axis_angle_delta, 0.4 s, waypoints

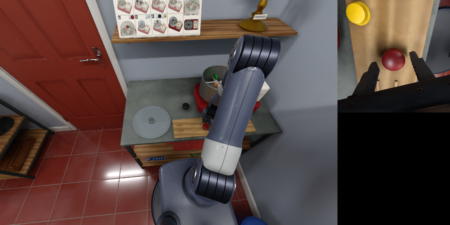R 394 -140 40, -1 0 -100, -94 -33 1, 58. Base. Camera 13 145 773, 57 -6 -82, -11 -99 0

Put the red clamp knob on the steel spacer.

position: 0.0 0.0 -1.5; rotation: -0.22 -0.97 0.02 0.2
